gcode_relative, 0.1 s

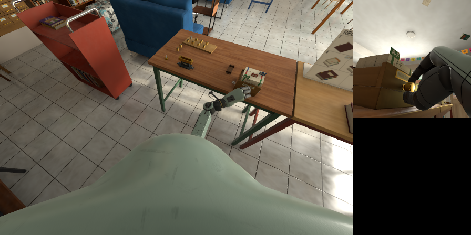R 624 -445 47, 48 -84 -25, -21 -39 90, 9, tips 20 36 148, 21 76 150, 8 52 89, -13 48 79. Base. Camera 96 0 631, 49 0 -87, 0 -100 0

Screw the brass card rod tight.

G91 G1 X-0.2 Y-0.4 Z0.1 A4.8 B-2.4 C-0.1 S0.0
M100 (thumb) 0.5 3.0 -1.2
M100 (index) 0.6 -2.8 -1.2
